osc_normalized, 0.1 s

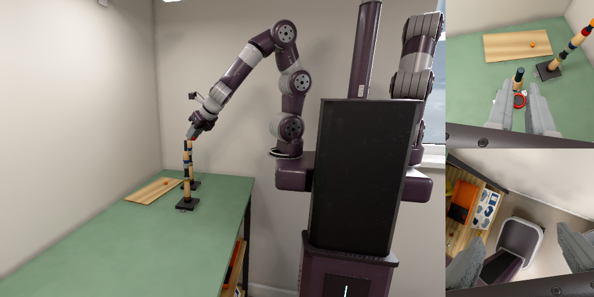R 285 -194 288, 24 36 -90, 51 -84 -20, 94. L 33 548 321, 33 59 -73, 88 -48 0, 19. Base. Camera -831 231 504, 94 21 -25, 22 -98 0

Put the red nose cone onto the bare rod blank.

[-0.002, -0.001, 0.000, 0.000, 0.000, 0.000, -1.00, 0.030, 0.056, -0.006, 0.000, 0.000, 0.000, 0.79, 0.000, 0.000, 0.000]
